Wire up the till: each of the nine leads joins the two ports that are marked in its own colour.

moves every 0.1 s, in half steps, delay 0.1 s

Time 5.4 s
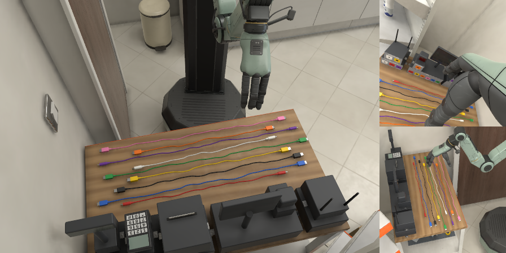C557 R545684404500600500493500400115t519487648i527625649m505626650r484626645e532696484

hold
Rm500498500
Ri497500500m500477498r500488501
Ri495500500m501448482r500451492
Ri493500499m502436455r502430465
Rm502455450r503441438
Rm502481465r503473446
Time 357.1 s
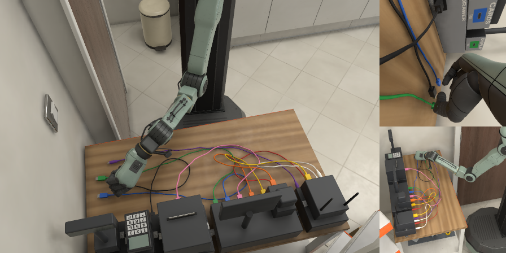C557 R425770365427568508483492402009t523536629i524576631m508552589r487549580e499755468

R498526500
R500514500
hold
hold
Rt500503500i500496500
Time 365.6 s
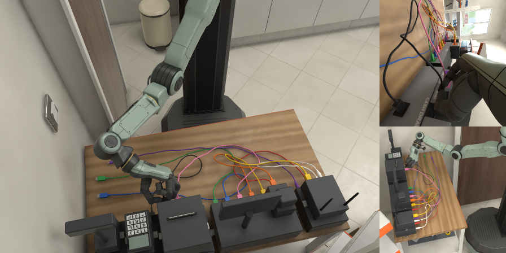C557 R475748337522567429597494524003t523540628i524570631m508554576r487552567e475717441

R511506478
R511506478
R511506476
hold
hold
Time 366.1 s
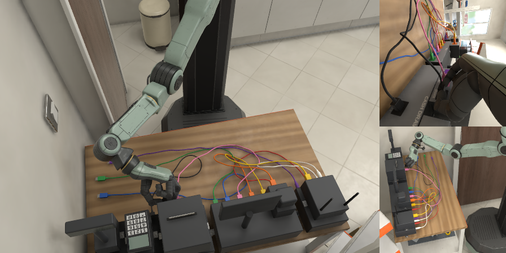C557 R475747335522566429597494525003t523540628i524570631m508554576r487552567e475714439

hold
hold
hold
hold
R504504494t502521488i504480488
R502500498t500508497i501493497
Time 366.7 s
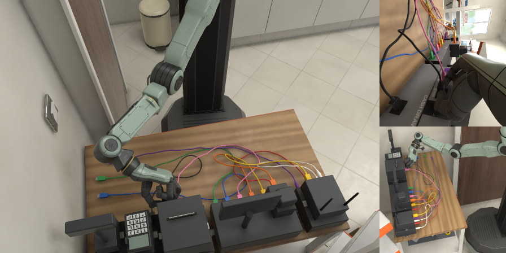C557 R476747334522567429597494524003t523540629i524570631m508554576r487552567e475713439

R502498498502502496500t500499500i499500500
R500498500504504490500i499500500
R500498500506506488500i500501500
R500498502506506490500
R496500512502504494500t500498500i500503500
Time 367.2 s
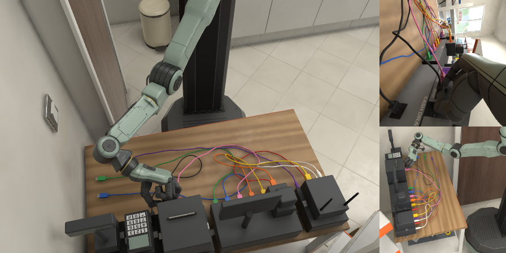C557 R476747334524567430597486521006t523538629i524571631m508554576r487552567e474713439

R495504524500502498500t500495500i499505499
R493506528
R493506526t500499500m500499505r500498505
R497504516t500502500i500501500m500500507r500498506
Rt499502500m500500507r500499506
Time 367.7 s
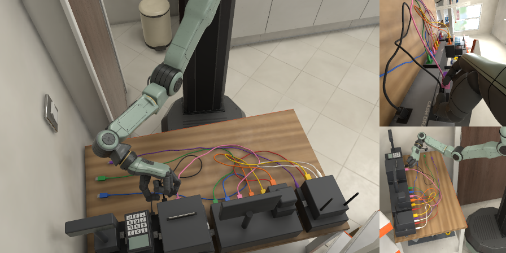C557 R474748340524567430597485519011t523534629i523577630m508553579r487550570e474720444

Rm500500507r500499507
Rm500499506r500499506
hold
R500500500m500500502r500499502
R500502500t500501500i500499500m500500501
Rt500505500i500495500
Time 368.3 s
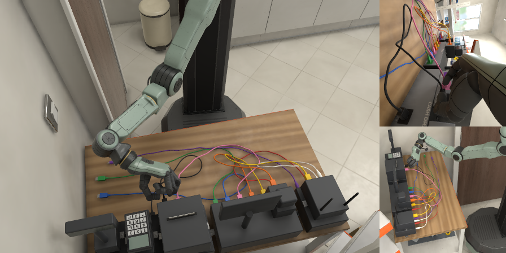C557 R474748340524567430597485519010t522536629i524577630m508552589r487549579e474721444

hold
Ri500495500
Ri501495500
Ri501495500
Rt500502500i501495500
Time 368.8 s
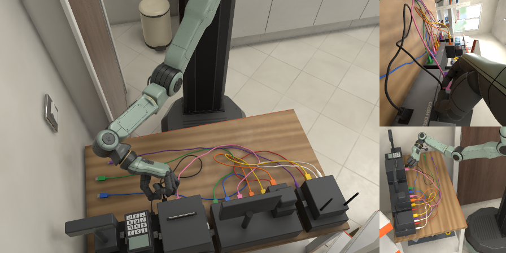C557 R474748340524567430597485519002t522541629i524571631m508552589r487548579e474721444

Rt500504500i500495500
Rt500505500i500495500
Rt500505500
Rt500501500i500499500
R502500494t501505497i501495497m500500499r500500499
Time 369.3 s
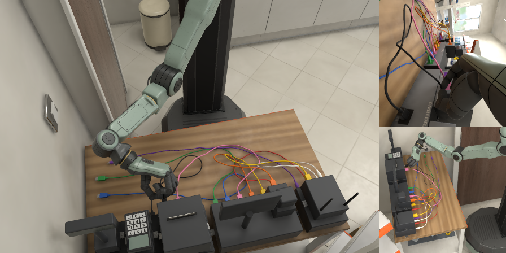C557 R474748341524567430597485519000t522544630i525564631m508552589r487548579e474721444

R504498490m500500498r500501498
R504498488m500500497r500501497
R503500484t499506497i501494497
R505502482m500500498r500500498
R507502478t499507497i501493497
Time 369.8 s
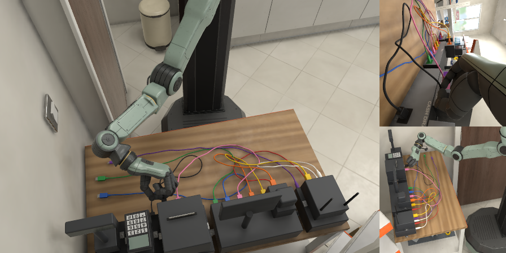C557 R474748340525567430597485519000t524544629i525564630m508552586r487549577e474719443

R507502474
R507504472t499509497i501492497m500500499r500500499
R509504472
R507506476t499510496m500500499
R505506478i502491496m500500499r500500499
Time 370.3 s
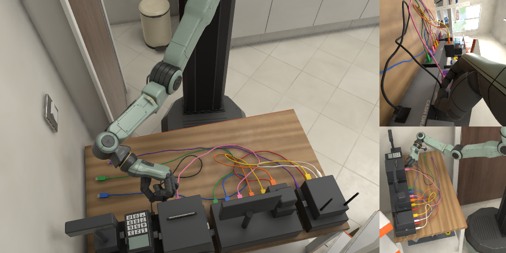C557 R475747338525567430597485519000t524544628i525564630m508552585r487549575e474717442

hold
R505504480t499511496i502490496m500500499
R504504490t498508497i500494497m500500501r500500501
R500500500t498504499i499500499m500500504r500500504
R500500502t497497500i498508500m499500506r500499505
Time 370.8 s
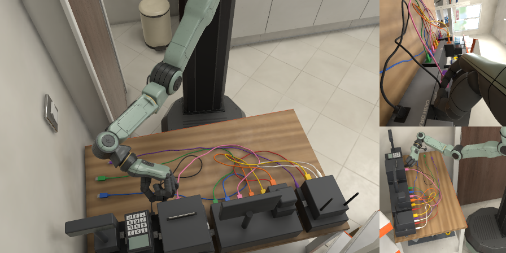C557 R475747338524567430597485519000t525544628i526564630m508552584r487549574e474718442

Rt498494500i499511500m499500503
Rt497492501i498510501m500500502r500500502
Rt498493501i499504501
Rt498494501
R498498500t498494501i500501500
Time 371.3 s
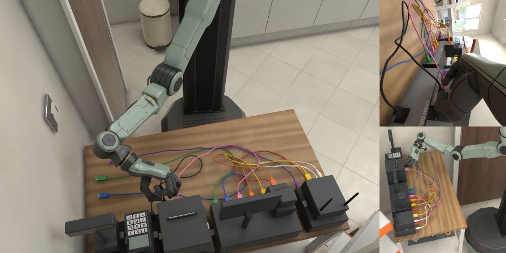C557 R475747339524567430597485519006t523539628i524575631m508552589r487548580e474719442

R492482512t500494500i500505499
R489464526502504500500t501494500i499508500
R487466529506516502500t501496500i499506500
R489478526508526502500
R489486522510532502500
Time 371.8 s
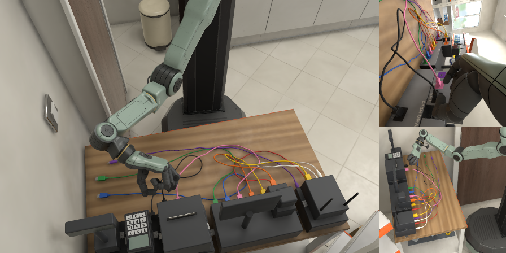C557 R472742343520569430598485514018t522530629i523582631m508552589r487548580e474723446

R487488521510534502500
R485488519510534500500
R485490519510534500500
R485492519510534500500
R485496517510534498500
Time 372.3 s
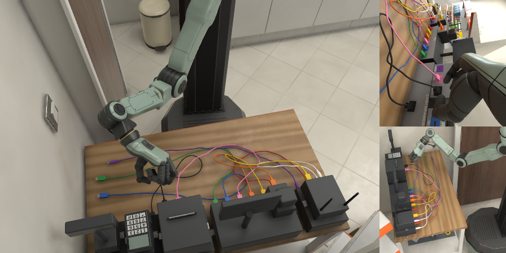C557 R467738349497576435597486480019t522529629i523583631m508552589r487548580e478735453

R485498515512534498500
R485496515512534498500
R485498515510534498500
R484500513510534496500
R484500513510534496500
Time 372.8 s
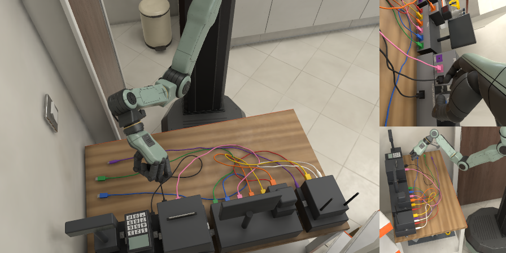C557 R462738354480582447585488449019t522529629i523583631m508552589r487548580e482740457

R482500511510534496500
R482502511508534494500
R482502511508534494500
R482502509508534494500
R484504509508534494500
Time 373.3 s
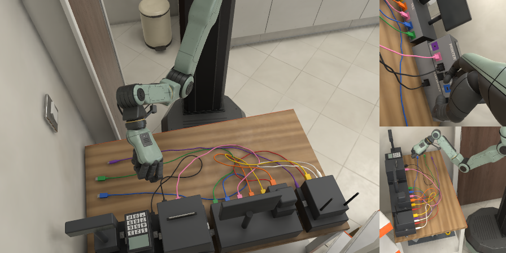C557 R457738358470588463563489423019t522529629i523583631m508552589r487548580e484742458

R484506509508534492500
R484504509508534492500
R482504507506534492500
R482504507504534492500
R484506507504534490500
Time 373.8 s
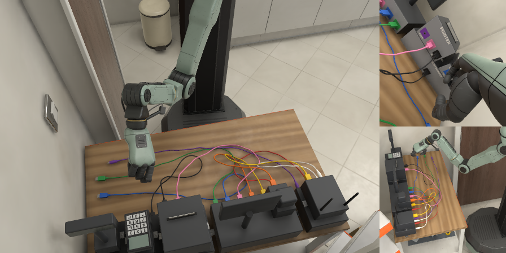C557 R452740361468593479533491406019t522529629i523583631m508552589r487548580e487743458

R484506505504534490500
R482506505504534490500
R482508505504534490500
R484508505502534490500
R484508505502534490500
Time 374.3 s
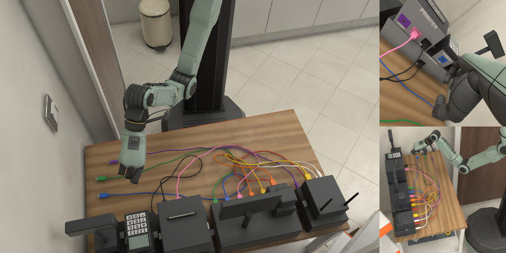C557 R447742363473596492500492400019t522529629i523583631m508552589r487548580e488742456

R484508505502534490500
R484508503500534490500
R484508503498534490500
R484510503498534490500
R484510503498534490500
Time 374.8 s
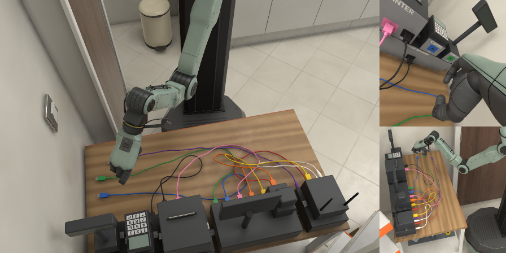C557 R443744364483598500467494406019t522529629i523583631m508552589r487548580e488742455

R484508503498534490500
R484510501496534490500
R486510501494534492500
R486510501494534492500
R486510501494534492500
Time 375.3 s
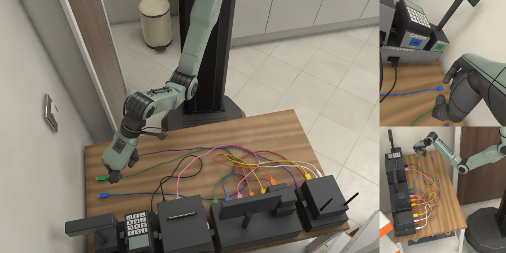C557 R439747365493600500438495422019t522529629i523583631m508552589r487548580e489741454

R484512501494534492500
R484512501494534492500
R486512499492534492500
R486512499492534494500
R486512499492534494500
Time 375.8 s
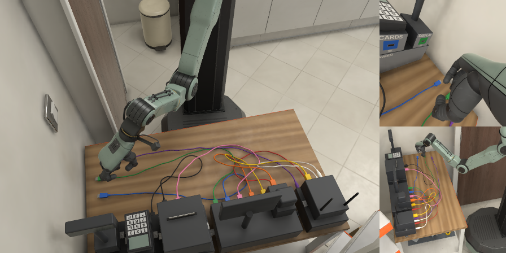C557 R435750364500600494415497447019t522529629i523583631m508552589r487549580e489740453

R486512499490534494500
R486514497490534496500
R488514496490534496500
R488514496490534496500
R488514496490534498500
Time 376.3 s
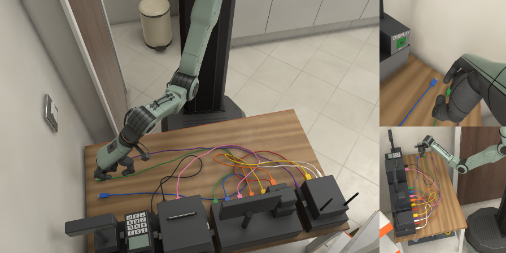C557 R431754363502599484403498478019t522529629i523583631m508552589r487548580e490740452

R486514495490534500500
R486514495488534500500
R488516494488534500500
R488518494490534500500
R488518492490532500500
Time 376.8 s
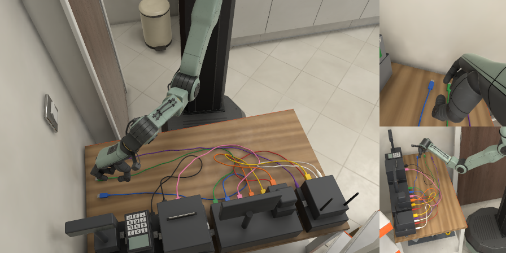C557 R427758361496596474401498511019t522529629i523583631m508552589r487548580e491738450

R488518492488532502500
R488518492488534502500
R490520490490534504500
R490522490490534504500
R490524488490534504500
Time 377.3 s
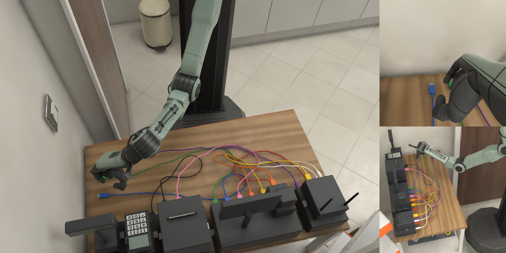C557 R423763359484593467409499542019t522529629i523583631m508552589r487549580e492734446

R490524488490532504500
R492522490492528506500
R496522492494522504500
R498520494496516502500
R498510498
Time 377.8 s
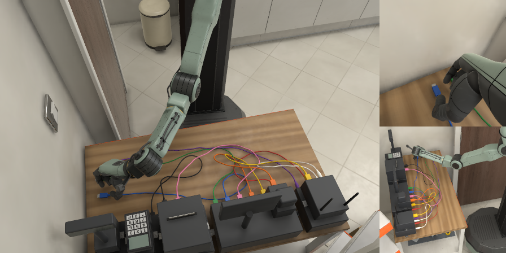C557 R420770356471589466424500565019t522529629i523583631m508552589r487548580e491726439

hold
R500500500
R500500500
R498500498
R490506494500504500500
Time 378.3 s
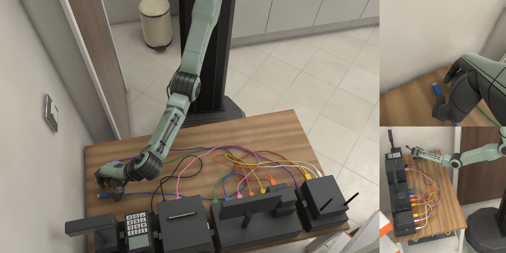C557 R420771356469589466427500568019t522529629i523583631m508552589r487548580e491724438

R482512491500506500500
R482520493500506500500
R488526496500506500500
R496524498
R500520500
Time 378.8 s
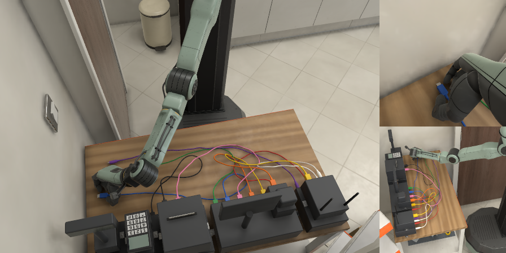C557 R416777354467589468430500572019t522529629i523583631m508552589r487548580e488714433

hold
hold
R500504500
Rt500503500i500497500
Rt500505500i501495500
hold
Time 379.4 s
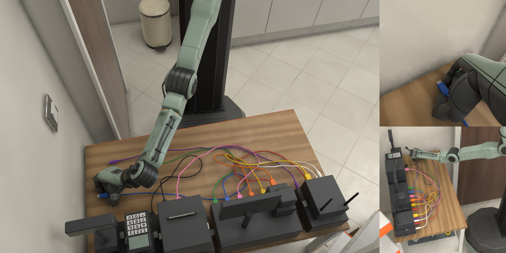C557 R416778354467589468430500571017t523530628i523581630m508552589r487549580e488712432

Ri501495500
Ri500495500
Rt499502500
Rt499503500i500495500
Rt499499500i500495500
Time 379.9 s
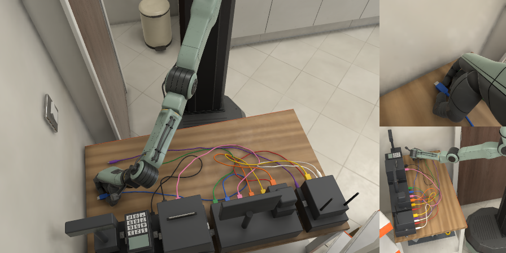C557 R416778354468589468430500571009t523535628i524574630m508552589r487549580e488712432

Rt500501499i501498499
Rt500507498i501495497m500500497r500500497
Rt501513495i502491494m500499496r500500496
Rt501513495i502490494
Rt501511497i502490496m500500496r500500497
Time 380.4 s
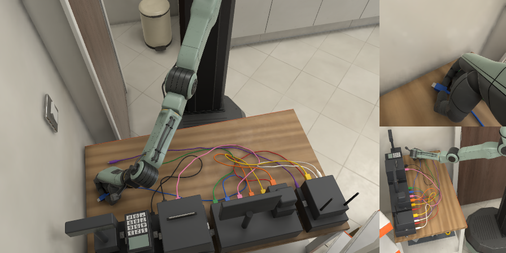C557 R416779354468589468430500571003t523538627i525571629m508552586r487549576e488712432

Rt501509498i501491497m500500496r500500497
Rt501510496i501490495m500500496r500500497
Rt502512495i502488494m500500496r500500497
Rm500500496r500501497
R502492500m500500497r500501497
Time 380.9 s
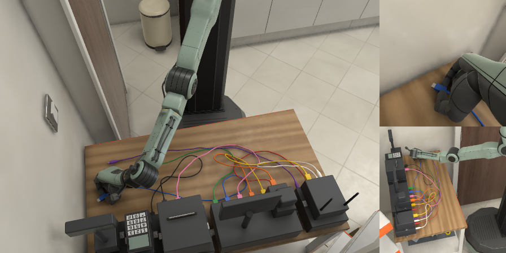C557 R416778354468589468430500571003t522539628i524570630m508552580r487549572e488712432

R502476500500496500500i502488493m500501497r500501497
R504460500500492500500t501508497i501491495r500501497
R510454504500488500500t501505498i501495497m500501498
R514454503500484502500t501504498m500502498r500501498
R516456503500482502500t501506498i501494497r499502499
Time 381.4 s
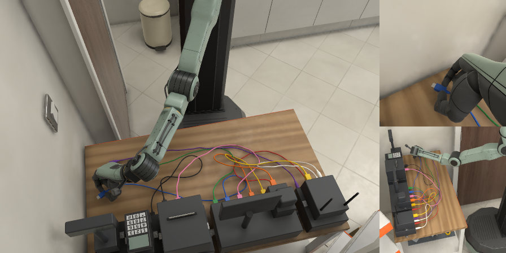C557 R418770354470589466425500566004t522539628i524570630m508553576r487550568e490721436

R522454503500480500500t501507497i501492496m500501500
R528450503500474500500t502509496i502491495
R534452503500468502500t502511495i502489494
R536456501500468502500t502513495i502488493
R538462497500468500500
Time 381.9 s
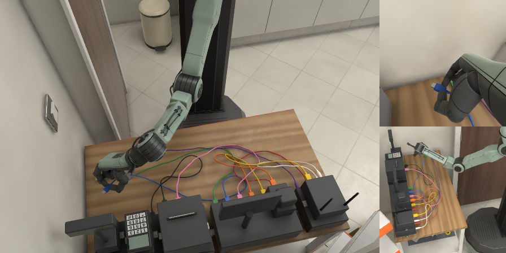C557 R426757355478589460411499546004t522539628i524570630m508554575r486552567e494733444

R538468495500466500500t502514494i503486493
R538476495500466500500
R538480491500466500500t502513495i502487494
R538484487500466500500t502508498i500491496
R537486483500466500500t502506499i500494497
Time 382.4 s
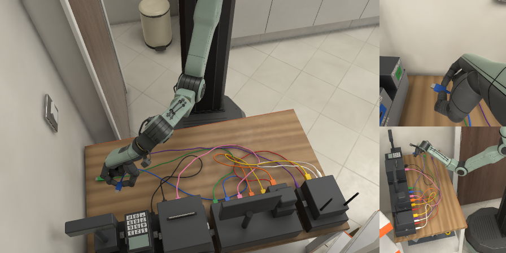C557 R437749353492589455401499516004t522539628i524570631m508554576r486552567e496740450

R537492479500466500500t502506498
R537498475500468500500
R537502467498468500500
R532506457498472500500
R524508451500478500500t502508497i502492496
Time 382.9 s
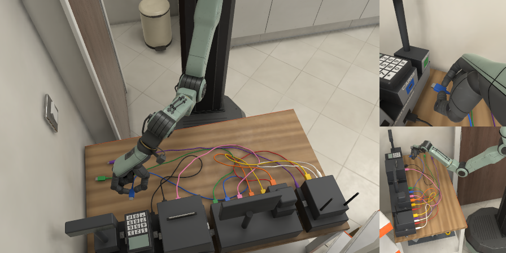C557 R448748345505589455401498484004t523539629i524570631m508554576r486552567e497741451

R516506453500484502500t502510496i502491495
R509504466498492500500t502511495i502490494
R503500484498498500500t502512495i502488493
Ri502489494
Rt501507497i501493496
